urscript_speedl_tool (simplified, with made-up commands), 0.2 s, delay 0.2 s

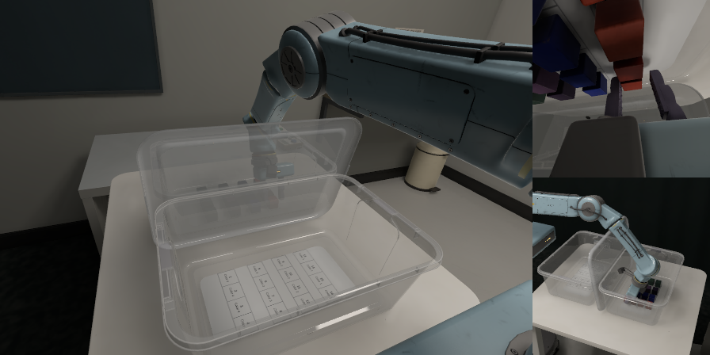R 28 410 619, 13 94 -32, 92 0 39, 36. Base. Camera 441, 3 49 87, 100 -6 0

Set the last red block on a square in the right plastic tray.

speedl(in_tool([-0.031, -0.006, -0.082, 0.00, 0.00, 0.00]), a=5)
rq_move(128)
set_base([0.000, 0.000, 0.00])
